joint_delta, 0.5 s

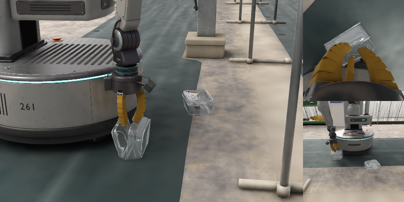R joints 45 85 108 -13 150, 283 -226 103, 0 0 -100, -27 -96 0, 23. Torso joints 18. Camera 530 -1353 575, -15 93 -34, 99 15 -1

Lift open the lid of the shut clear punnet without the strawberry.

R502498506498491486
